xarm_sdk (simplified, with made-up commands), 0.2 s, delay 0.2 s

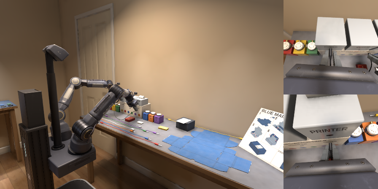R 695 -107 97, 57 -1 -82, -1 -100 0, 11. L 695 106 174, 64 -5 -77, -8 -100 0, 15. Base. Camera -456 -1138 560, 75 63 -20, 64 -77 1
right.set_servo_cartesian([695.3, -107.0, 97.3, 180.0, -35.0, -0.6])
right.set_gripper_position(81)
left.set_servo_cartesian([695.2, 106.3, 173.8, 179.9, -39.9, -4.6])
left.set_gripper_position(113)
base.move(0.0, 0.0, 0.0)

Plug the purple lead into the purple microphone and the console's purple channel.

right.set_servo_cartesian([694.1, -107.2, 98.2, 179.9, -35.1, -0.8])
right.set_gripper_position(166)
left.set_servo_cartesian([694.7, 106.0, 174.8, 179.9, -39.8, -4.7])
left.set_gripper_position(168)
base.move(-0.3, 0.0, 0.0)
